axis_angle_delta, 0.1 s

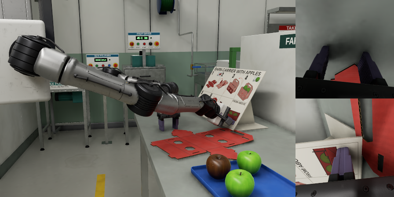R 836 -203 893, 86 -1 -52, -52 0 -86, 0. L 591 -71 863, 0 0 -100, 100 -6 0, 57. Base. Camera 50 -1086 1209, 39 90 -18, 92 -40 -2

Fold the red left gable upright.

right position: 0.0 0.0 0.0; rotation: 0.68 0.43 0.59 0.1
left position: 0.0 0.0 0.0; gripper: 5.3
base: 0.0 0.0 0.0
